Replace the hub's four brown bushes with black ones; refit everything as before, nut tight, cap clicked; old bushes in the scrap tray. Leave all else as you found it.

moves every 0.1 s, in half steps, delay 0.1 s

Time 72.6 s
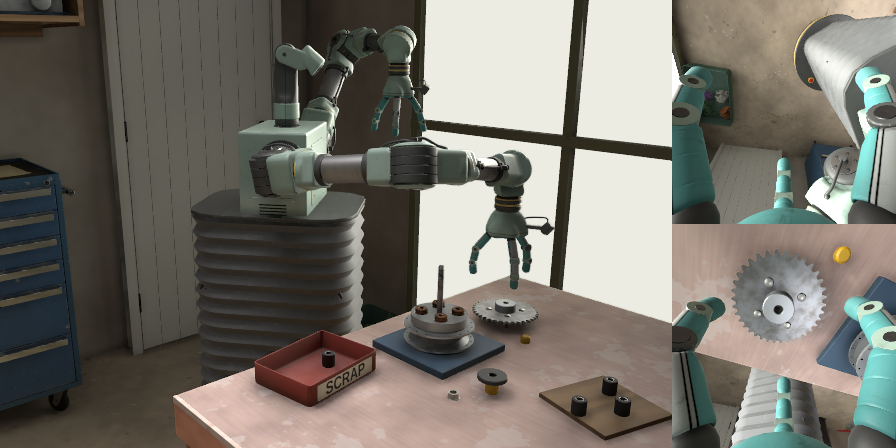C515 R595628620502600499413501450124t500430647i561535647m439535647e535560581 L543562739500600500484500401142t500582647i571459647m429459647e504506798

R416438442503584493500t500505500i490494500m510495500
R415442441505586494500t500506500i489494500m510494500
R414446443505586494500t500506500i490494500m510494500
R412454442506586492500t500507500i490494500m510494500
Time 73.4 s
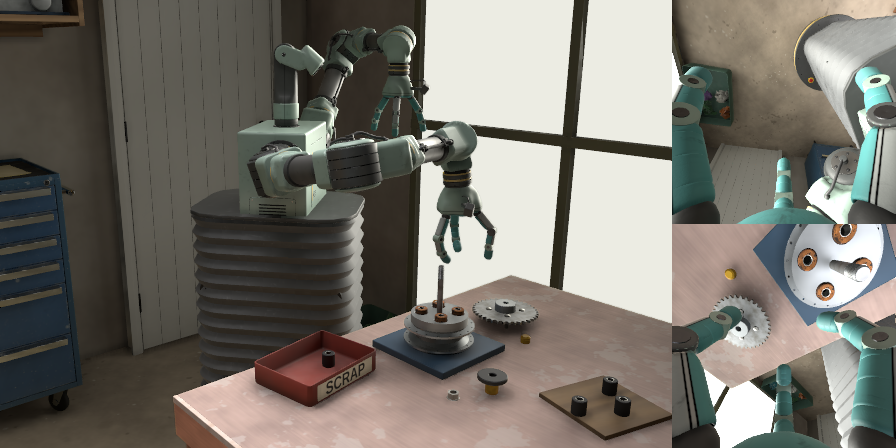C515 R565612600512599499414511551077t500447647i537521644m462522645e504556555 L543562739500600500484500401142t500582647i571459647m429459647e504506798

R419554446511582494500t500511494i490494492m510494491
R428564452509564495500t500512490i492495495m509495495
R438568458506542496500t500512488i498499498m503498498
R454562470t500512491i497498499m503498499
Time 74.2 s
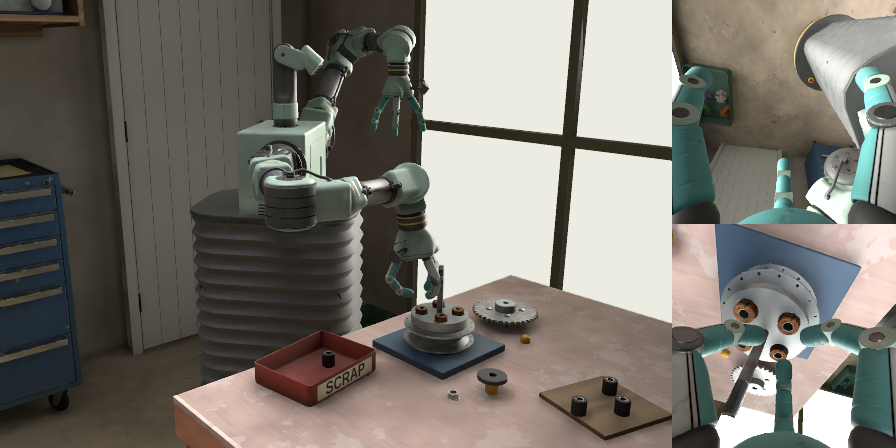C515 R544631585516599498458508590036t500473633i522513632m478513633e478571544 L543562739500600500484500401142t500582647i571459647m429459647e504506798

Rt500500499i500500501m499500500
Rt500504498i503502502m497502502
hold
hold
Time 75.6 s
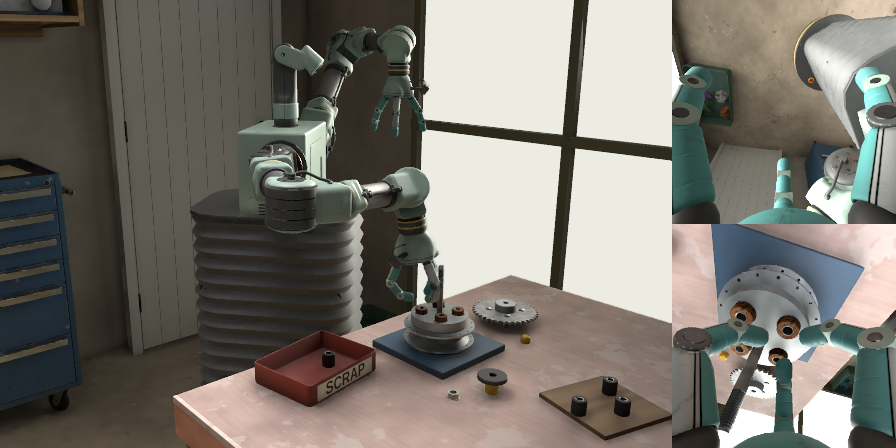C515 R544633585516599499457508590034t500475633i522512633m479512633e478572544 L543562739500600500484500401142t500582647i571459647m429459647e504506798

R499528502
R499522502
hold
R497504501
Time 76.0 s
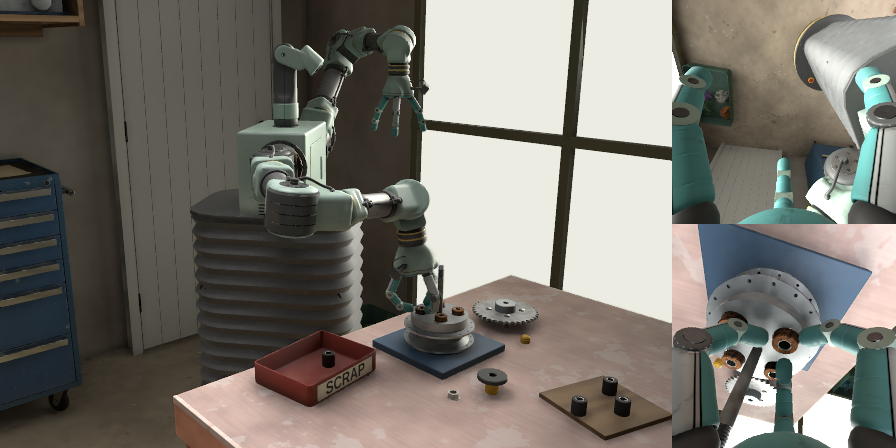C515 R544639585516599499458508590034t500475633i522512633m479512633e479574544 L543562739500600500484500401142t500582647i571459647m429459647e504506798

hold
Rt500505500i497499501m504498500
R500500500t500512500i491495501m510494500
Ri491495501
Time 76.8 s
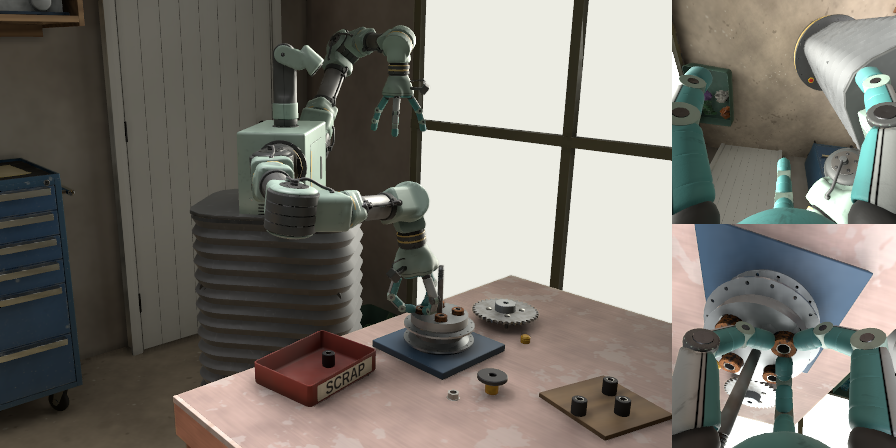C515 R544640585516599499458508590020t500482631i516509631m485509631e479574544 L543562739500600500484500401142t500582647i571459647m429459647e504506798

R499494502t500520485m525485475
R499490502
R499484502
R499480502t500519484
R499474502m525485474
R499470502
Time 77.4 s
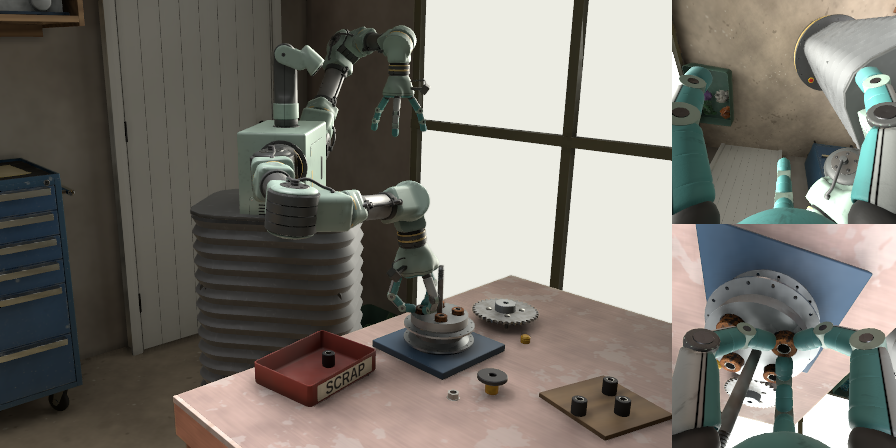C515 R544639585516599499457508590020t500482632i516509631m485509631e479574544 L543562738500600500484500401142t500582647i571459647m429459647e504506798

R499468502
R499468502e500484500
R498458504
R497462503500500500500
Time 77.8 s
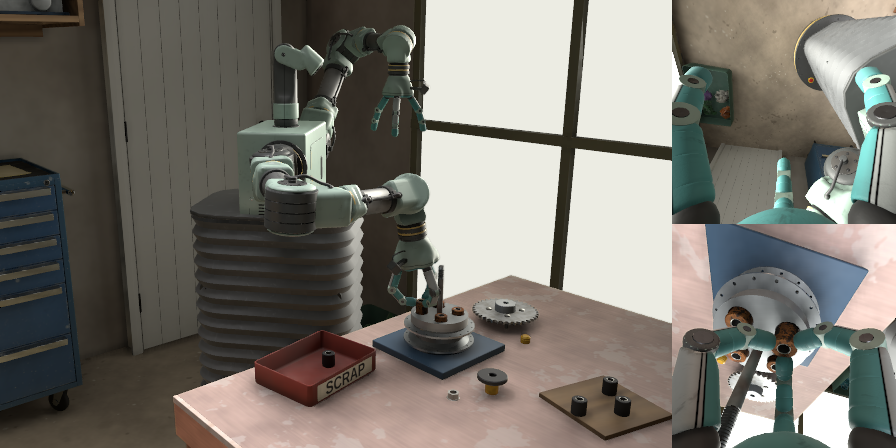C515 R545635585517599499458508590020t500483631i516510631m485509631e478572544 L543561739500600500484500401142t500582647i571459647m429459647e504506798

R497474503
R497492501
R497502501i474485473m525485475
hold
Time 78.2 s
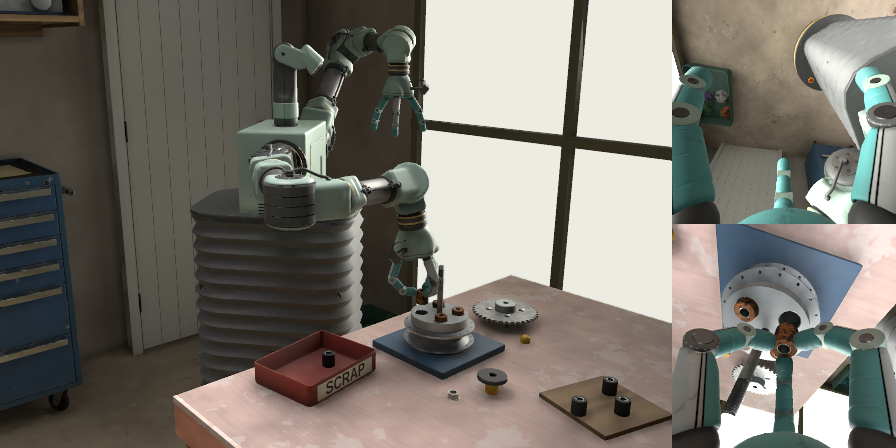C515 R544630585517599499458508590020t500483631i516510631m485509631e478570544 L543562739500600500484500401142t500582647i571459647m429459647e504506798

hold
hold
hold
R484488491
R464482477t500519485i474484472
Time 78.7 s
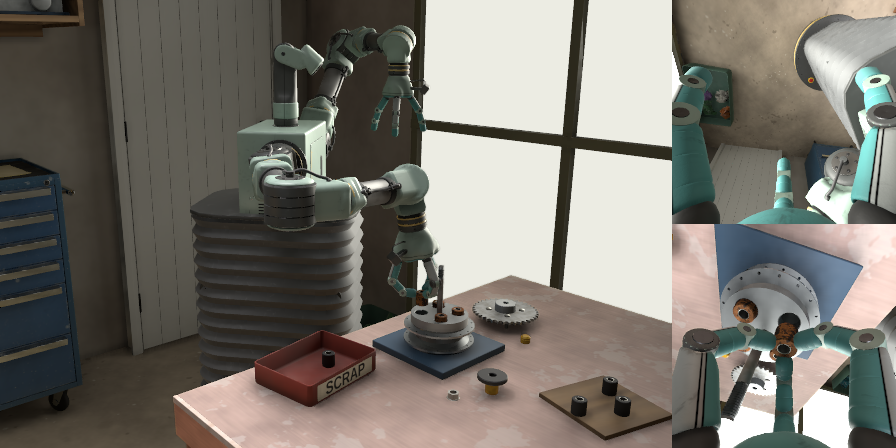C515 R544631585517599499458508590020t500483631i516510631m485509631e478570544 L543562739500600500484500401142t500582647i571459647m429459647e504506798

R437486460499500502500
R417500447501500503500
R403514438
R398522434500500504500
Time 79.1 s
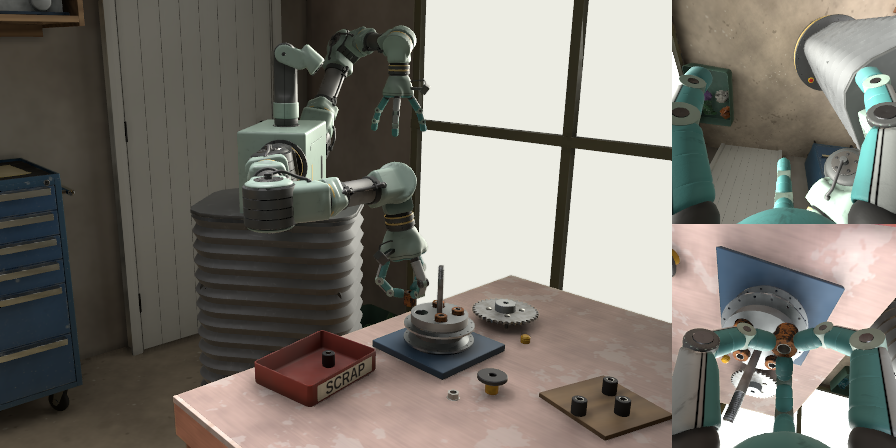C515 R535629579516599499457508590020t500483631i516510631m485509631e466571543 L543562739500600500484500401142t500582647i571459647m429459647e504506798

R398524434
R399524437e376524522
R399522437500500504500e382524528
R399522437
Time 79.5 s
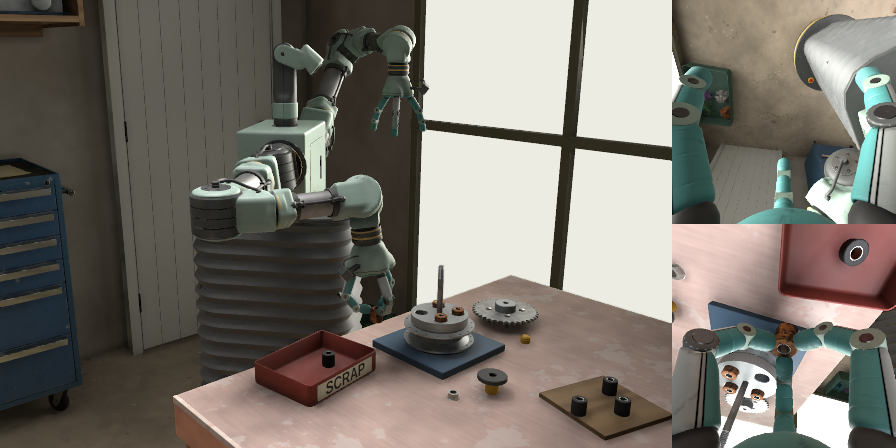C515 R517634567514599499457507590020t500483631i516510631m485509631e442575545 L543562739500600500484500401142t500582647i571459647m429459647e505506798

R400522435500500504500
R399524437
R403524438498500504500
R409526443i474484471m525486476e421504543
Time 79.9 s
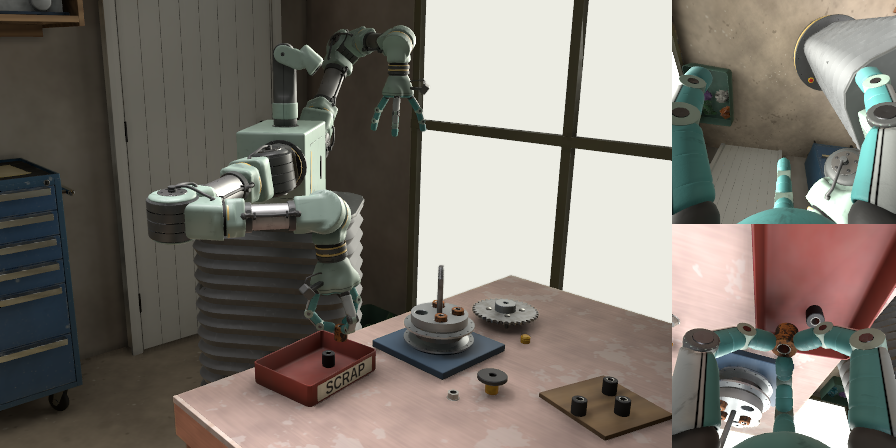C515 R499638556512599500457505590020t500483631i516510631m485509631e422578552 L543562739500600500484500401142t500582647i571459647m429459647e505506798

R429526454
R449526468499500502500
R473516483
R487506494
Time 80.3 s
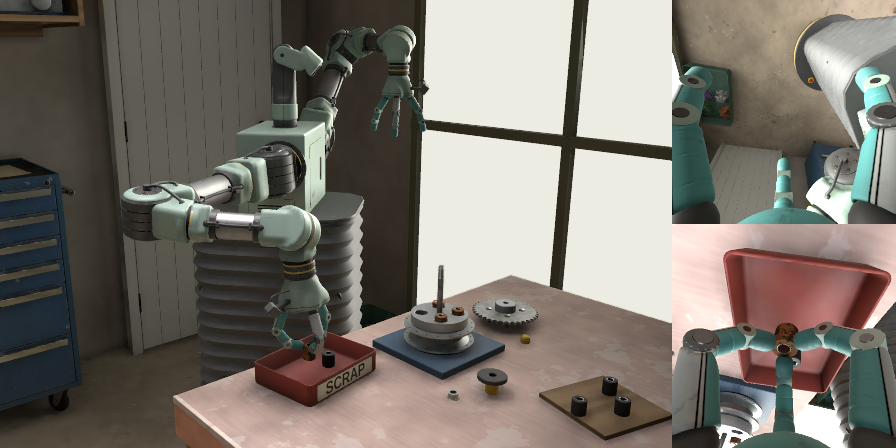C515 R486643547511599499457505590020t500483631i516510631m485509631e410579559 L543562739500600500484500401142t500582647i571459647m429459647e505507798

hold
hold
hold
R499512502
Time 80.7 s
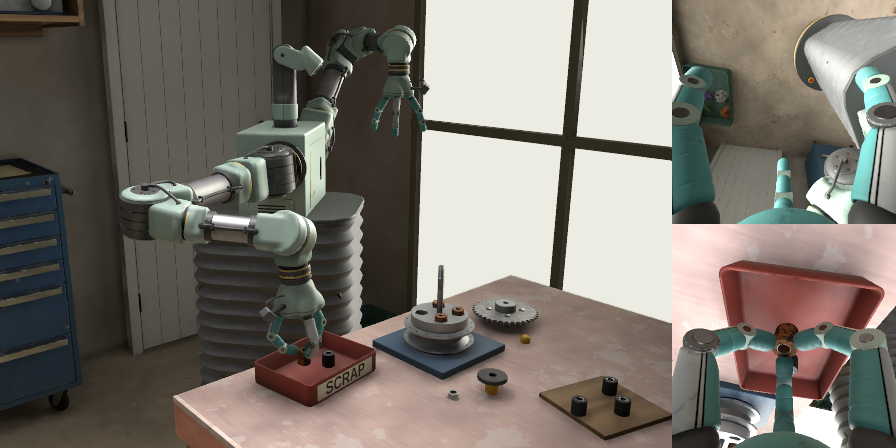C515 R484645546510599499457505590020t500483631i516510631m485509631e409579559 L543562739500600500484500401142t500582647i571459647m429459647e505506798

R499528502
R501540503i474484470m525486477
R499542502
R499536502
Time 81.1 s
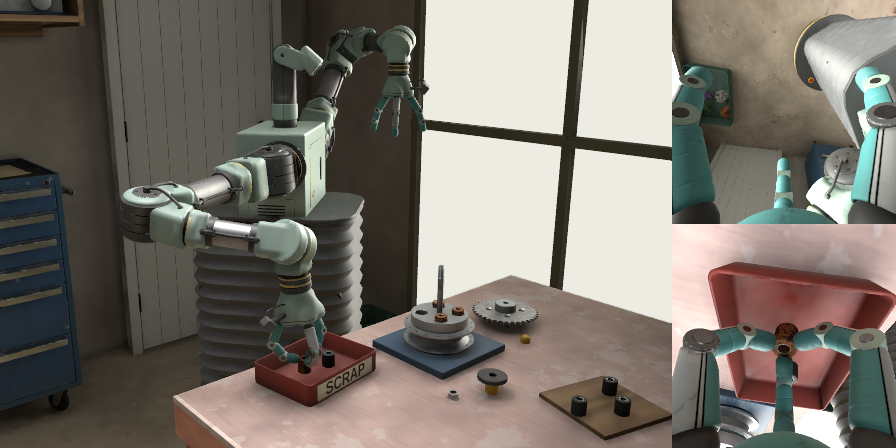C515 R484650546510599499457505590020t500483631i516510631m485509631e410579559 L543562739500600500484500401142t500582647i571459647m429459647e505506798

R497528503t500515489i478487478m520489483e504516500
R498514504t500505497i491495494m508496496
Rt500499500i501500500m500500501
Rt500498500i502501500m498501500
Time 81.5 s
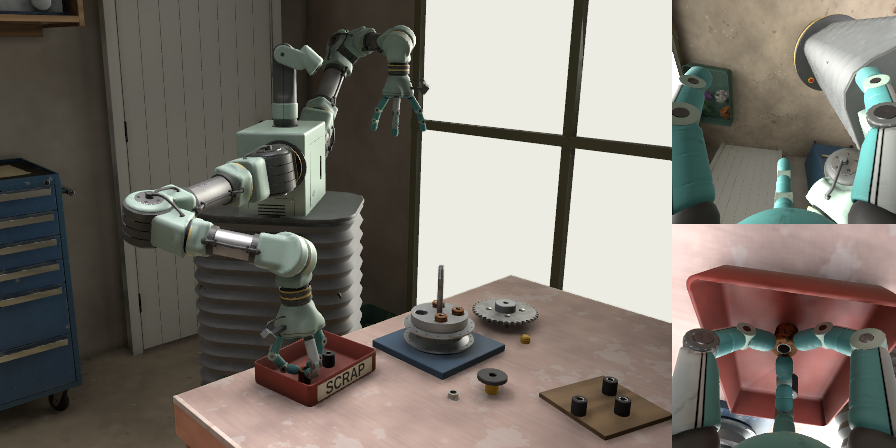C515 R484655546510599499457505590020t500482632i516509631m485509632e411582559 L543561739500600500484500401142t500582647i571459647m429459647e505506798

Rt500496500i503502500m497502500
Ri503502500m497502499
Rt500497500
Rt500498500i501500500m498501500
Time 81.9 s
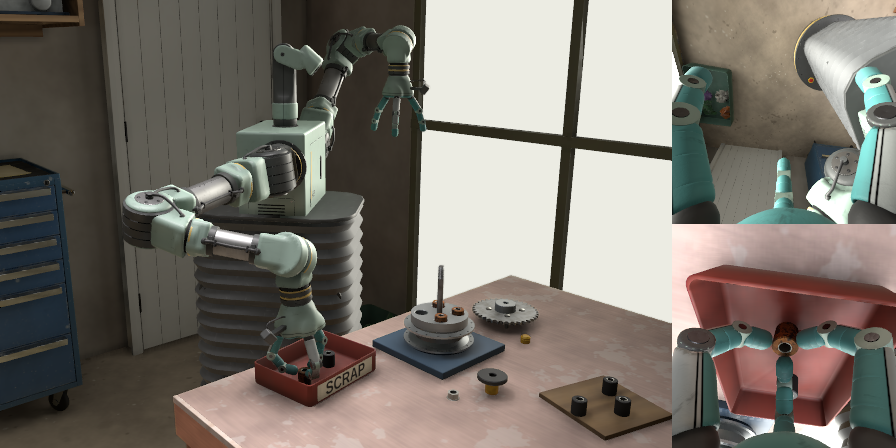C515 R484655546510599499457505590028t500478632i520511632m482511631e411582559 L543562739500600500484500401142t500582647i571459647m429459647e505506798

Ri500500501
Rt500499501m498500501
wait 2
R499484502
R499470502500498500500t500498500i502502500m498502500
R502456510500488500500
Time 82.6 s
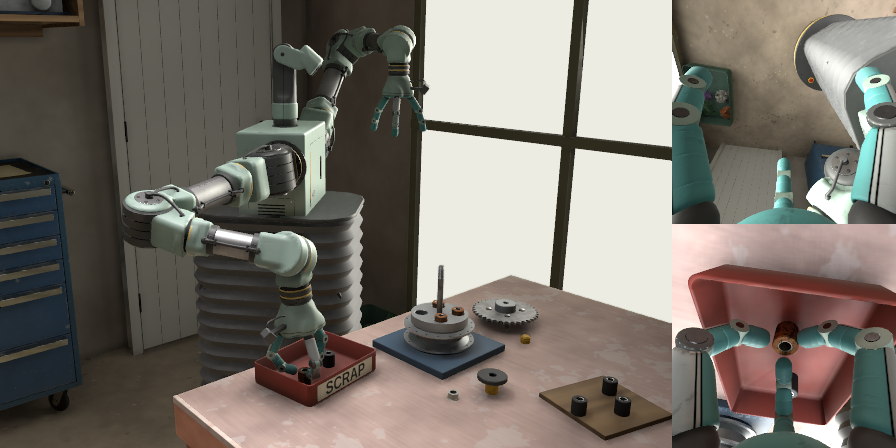C515 R484654546511599499457505590030t500476633i520511632m480511632e411582559 L543562739500600500484500401142t500582647i571459647m429459647e505506798

R508452521501476498500t500498500i502501500
R522450543502458496500
R535452564502446495500
R541462578501440494500e525492483
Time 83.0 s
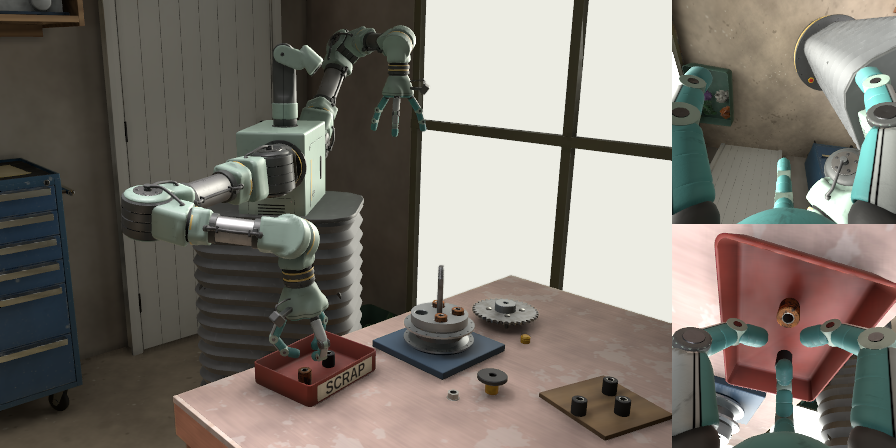C515 R487646550512599502442505581035t500474632i522513633m478513632e411579559 L543562739500600500484500401142t500582647i571459647m429459647e505506798

R541478578501442494500e533500480
R534500561501452494500
R519518540502464496500
R509520519502480496500
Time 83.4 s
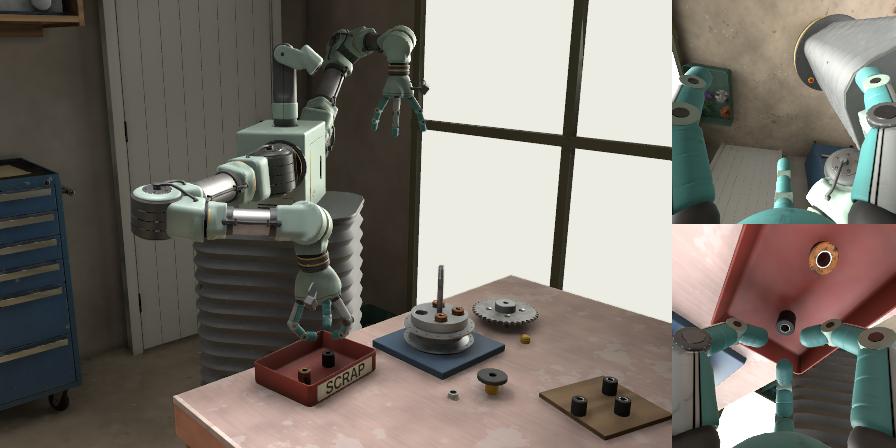C515 R494643563514599506419508558035t500474632i522513633m478513632e416578555 L543562739500600500484500401142t500582647i571459647m429459647e505506798

R500510509501490498500
hold
hold
hold
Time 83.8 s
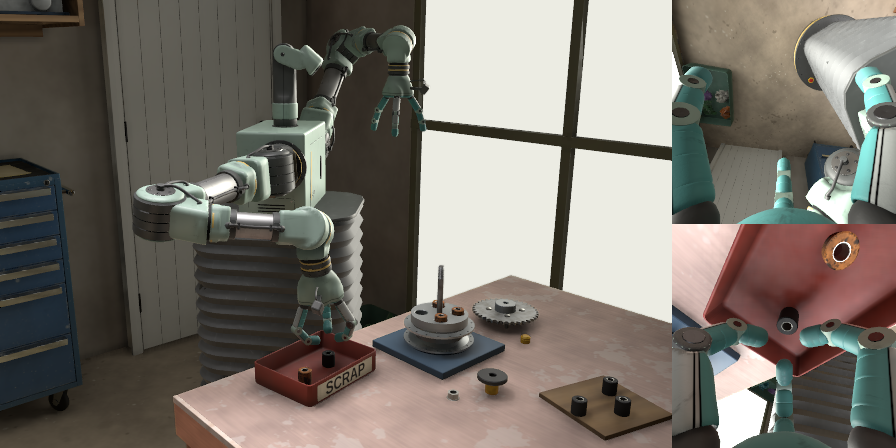C515 R495645564514599508415508552035t500474632i522513633m478513632e417578555 L543562739500600500484500401142t500582647i571459647m429459647e505506798

R500512500
R502524501
R501534503
R501534503
R501532503
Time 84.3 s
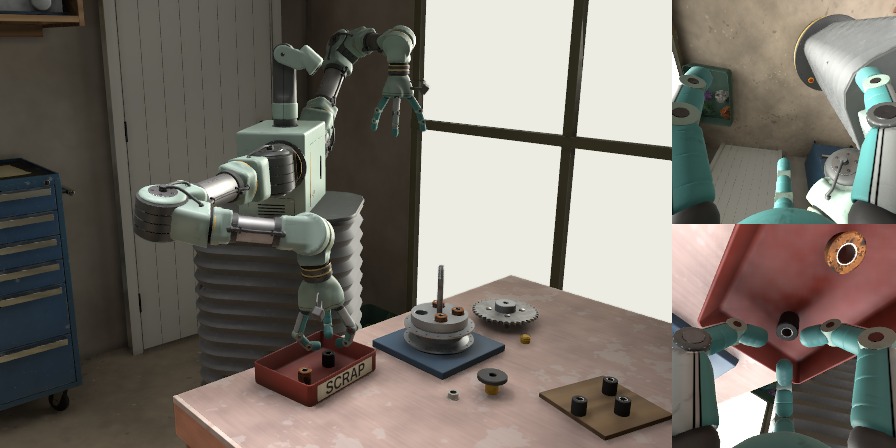C515 R495649564514599508415508552035t500474632i522513633m478513632e418578554 L543562739500600500484500401142t500582647i571459647m429459647e505506798

R499528502
R499516502
hold
hold
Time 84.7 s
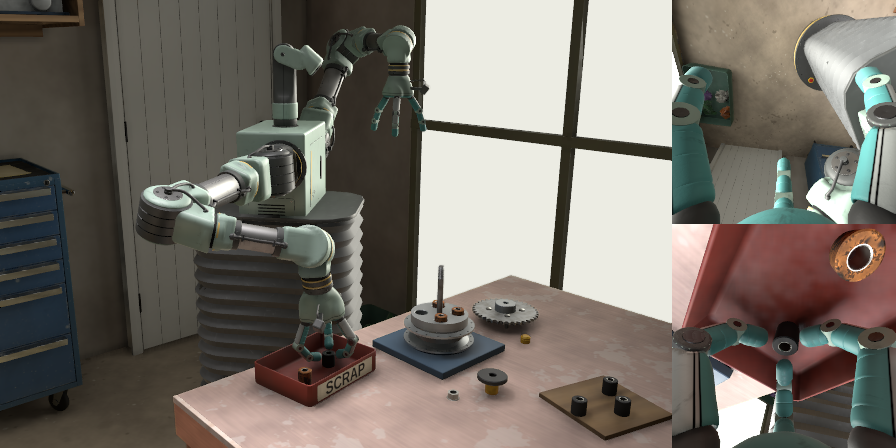C515 R495655565514599508415508552035t500474632i522513633m478513632e420578553 L543562739500600500484500401142t500582647i571459647m429459647e505506798

Rt500505500i496498500m503498500
Rt500513500i490494500m510494500
Rt500512500i490494500
Rt500500499i498499499m502498499
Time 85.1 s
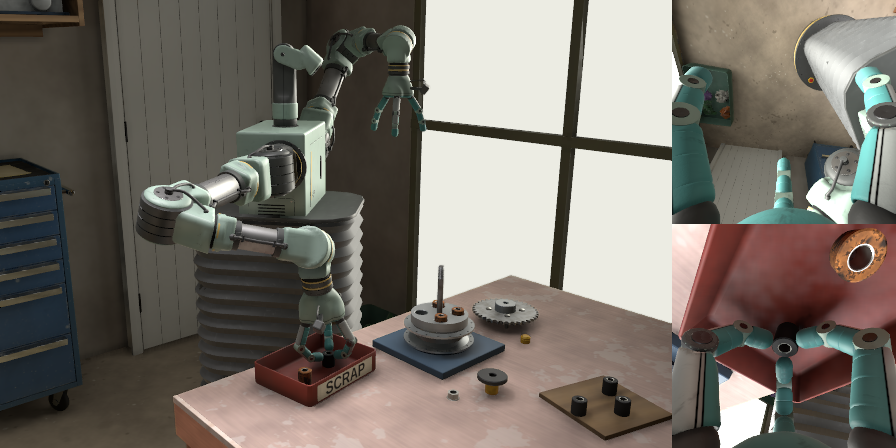C515 R495655565514599508415508552022t500482633i517510633m483510633e420578553 L543562739500600500484500401142t500582647i571459647m429459647e505506798

Rt500504495i491494492m508495493
Rt500510491i483490485m516491486
Rt500514490i481489483m519490484
R497492501m517490486
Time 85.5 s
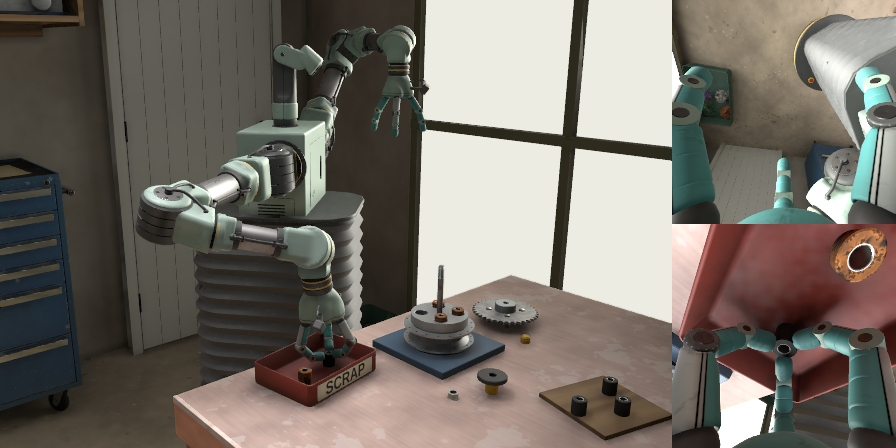C515 R495655565514599508415508552020t500483631i516509632m485509631e420578553 L543562739500600500484500401142t500582647i571459647m429459647e505506798

R499484502500502500500t500513492
R505466504500506500500m517490487e497506501
R514450508500512500500
R540436518500520500500
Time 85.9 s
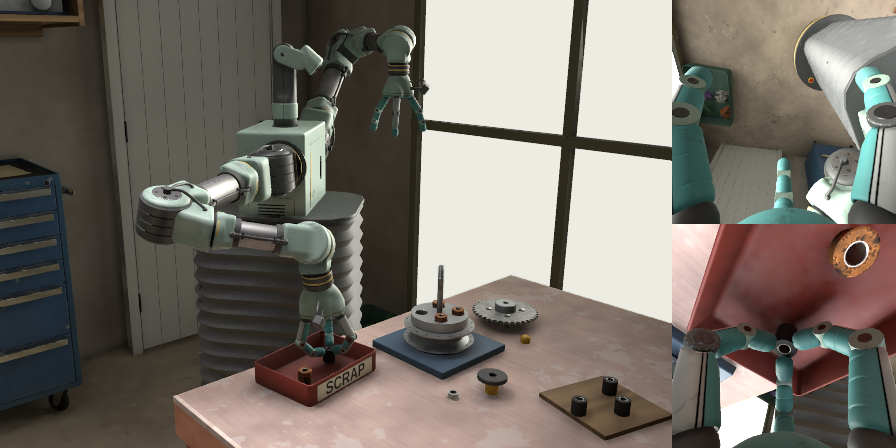C515 R496652565514599507416508554019t500483631i516509632m485509631e419578553 L543562739500600500484500401142t500582647i571459647m429459647e505506798

R565434532500526500500
R589438541500530500500
R598446545499532502500
R602450546500532500500
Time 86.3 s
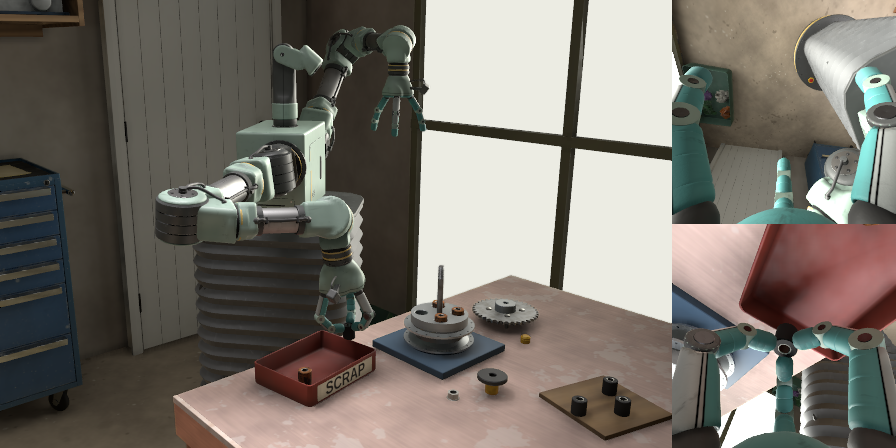C515 R508641570515599505426508567019t500483631i516509632m485509631e429578549 L543562739500600500484500401142t500582647i571459647m429459647e505506798

R601454548500532500500
R601454548501532498500
R601456548500532500500
R600464546501530498500
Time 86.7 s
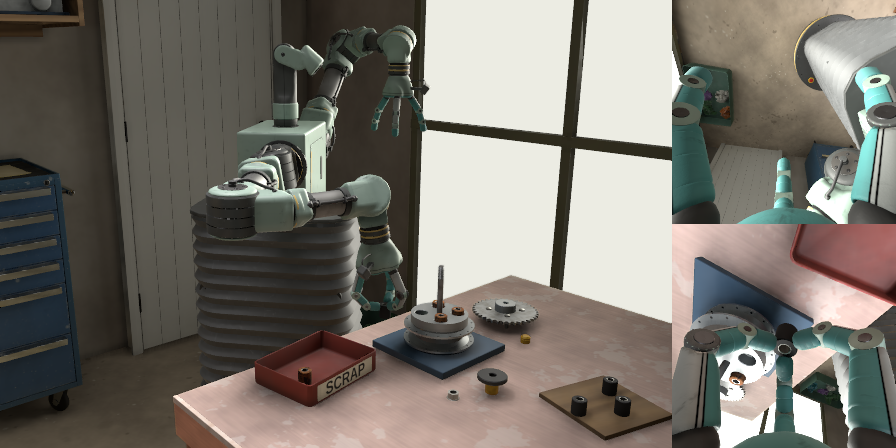C515 R527633578516599502441508580019t500483631i516509632m485509631e453574543 L543562739500600500484500401142t500582647i571459647m429459647e505506798

R595474543501528498500e623468510
R572496535499524497500e593482509
R547510523499518497500e564492509
R521516512t500512492i480489482m516489487
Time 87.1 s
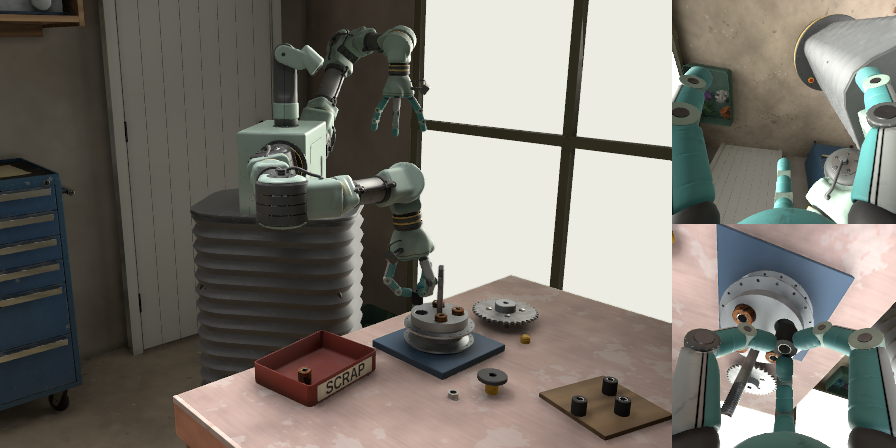C515 R543630584516599499455508589019t500483631i516509632m485509631e474569544 L543562739500600500484500401142t500582647i571459647m429459647e504506798

R507510503501504498500
hold
hold
hold
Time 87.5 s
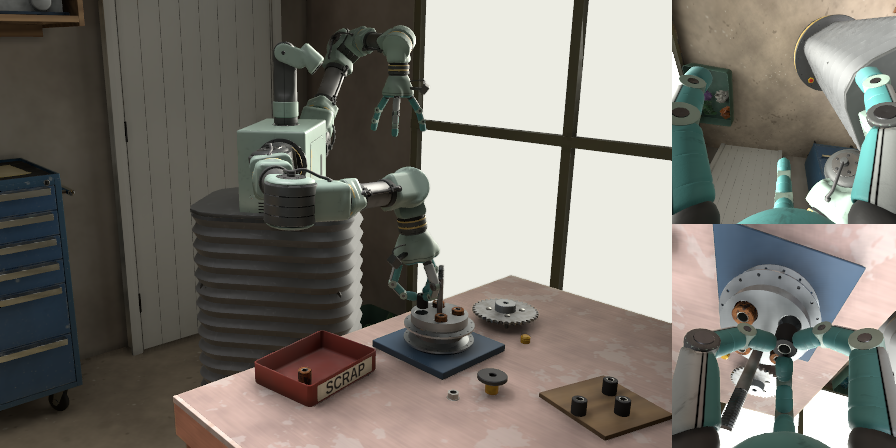C515 R545632585517599499458508590019t500483631i516509632m485509631e478570544 L543562739500600500484500401142t500582647i571459647m429459647e505506798

hold
R497504503499500502500t500515489i477487477m520487483
R497512503t500516489i476487477m521487482
R497518503i476487476
R497518501
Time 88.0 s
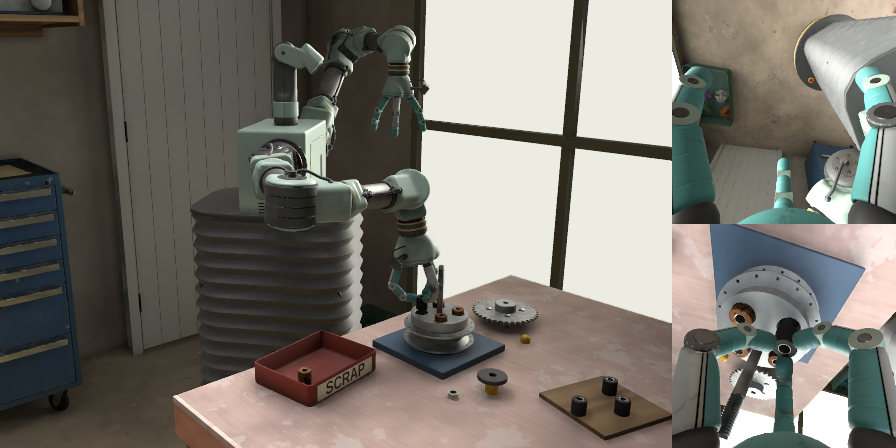C515 R544634585516599499458508590019t500483631i516509632m485509631e478570544 L543562739500600500484500401142t500582647i571459647m429459647e505506798

R497516501
R497516501
R497522501
R497528501
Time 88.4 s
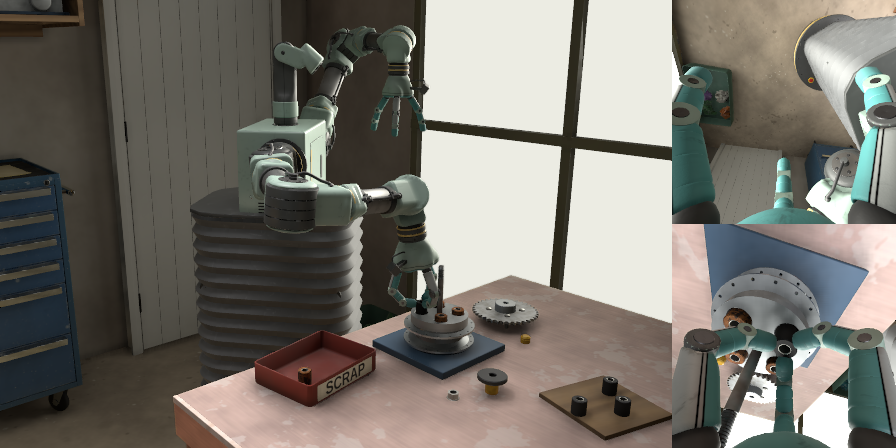C515 R544636585516599498457508590019t500483631i516509632m485509630e478571544 L542562739500600500484500401142t500582647i571459647m429459647e505506798

R499532502
R497534501
R497528501
R497520501t500516488i476487479m522487481
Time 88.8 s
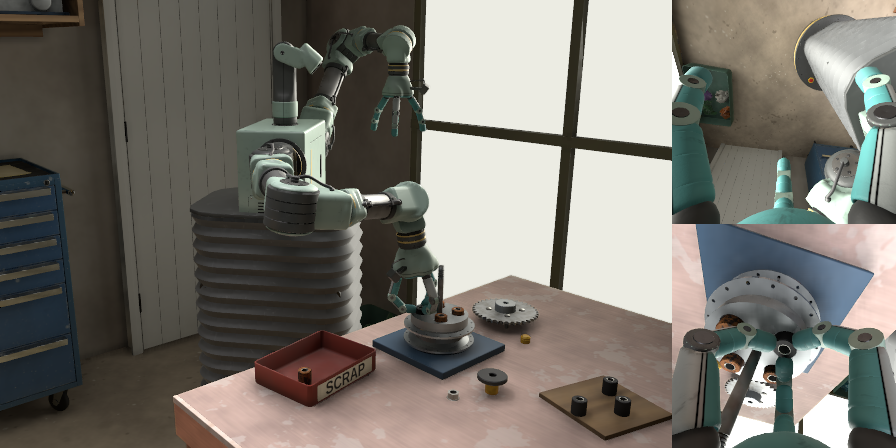C515 R544640585517599498458509590019t500483630i516508631m485509630e479573545 L542562739500600500484500401142t500582647i571459647m429459647e505506798

hold
hold
R498510499
R498504499t500513492i481490486m517490487
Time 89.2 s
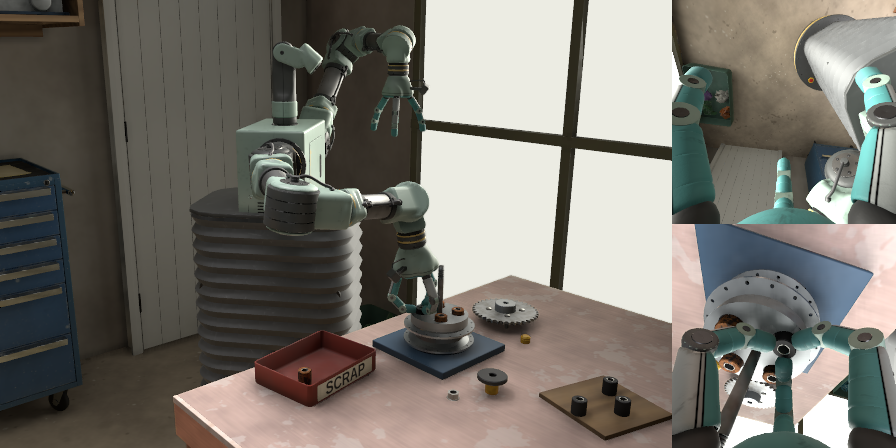C515 R544640585516599499458508590019t500483630i516508631m485509630e479573545 L542562739500600500484500401142t500582647i571459647m429459647e505506798

R498500499t500504498i493496496m507496497
Rt500499500i501500500m500500501
R497496501t500497500i502501500m498501500
R497492501t500499500i500500499m500499500
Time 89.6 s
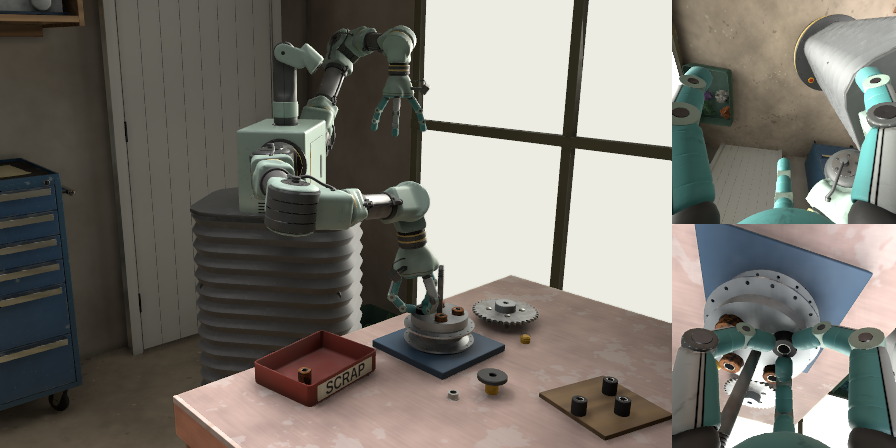C515 R544640585516599499458508590020t500482630i517508631m485509630e479573545 L543562739500600500484500401142t500582647i571459647m429459647e505506798

R497484501t500499500i501500500m499500500
R500474500t500497500i503502500m497502500
R500456500m497502500
R500438500t500497501
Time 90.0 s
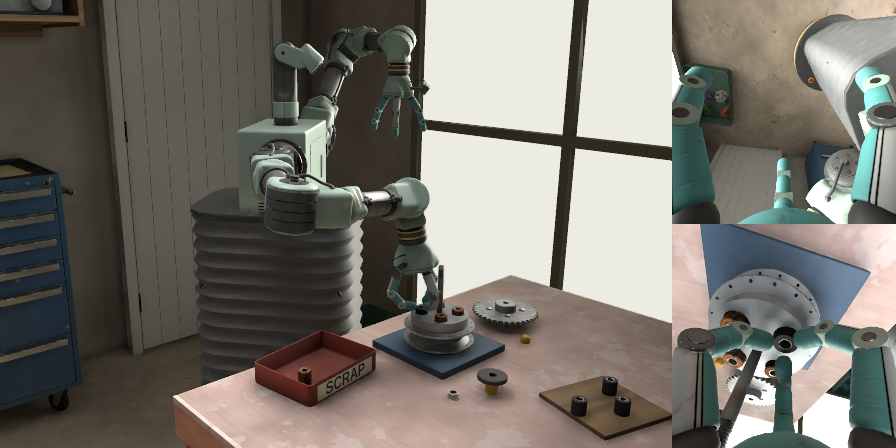C515 R544637585516599499457508590025t500479630i519509631m482510630e479572544 L543562739500600500484500401142t500582647i571459647m429459647e505506798

R501410498505510504500t500498502i502502501m498502502
R505388494508520506500t500498502m498502502e505462502
R514378484513530510500i501502501e515454507
R523388473517536512500m498501501
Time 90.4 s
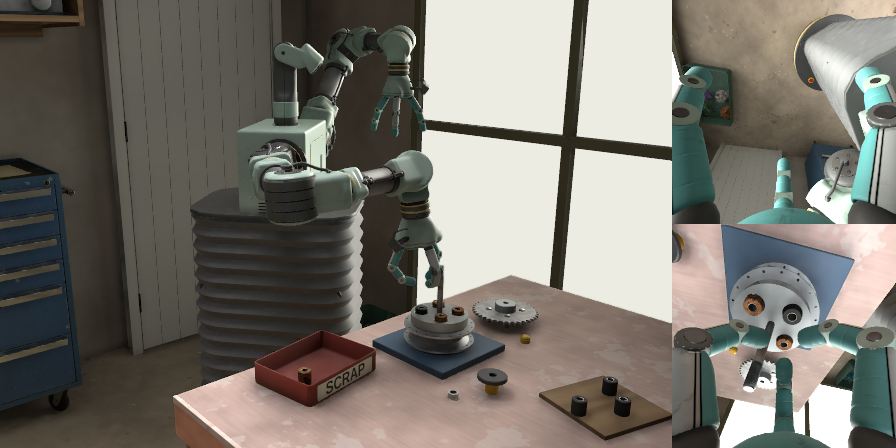C515 R545621584514599501464504593031t500476632i521511632m480512632e478568545 L543562739500600500484500401142t500582647i571459647m429459647e505506798

R536444459518538515500
R541510453518540515500t500499500
R533574460517538516500
R519602478515538516500
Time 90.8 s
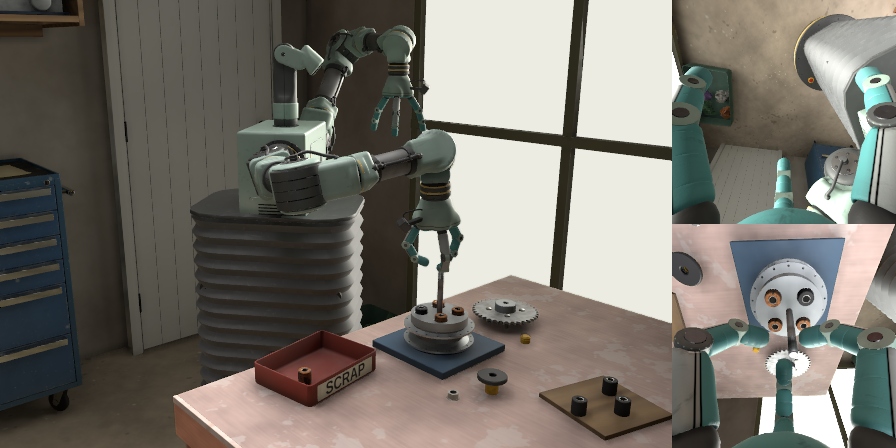C515 R551614577506599509487492599033t500475632i521512632m479513632e482563546 L543562739500600500484500401142t500582647i571459647m429459647e504506798

R506596492512532512500
R498572499507524508500
R497540501505514504500
hold
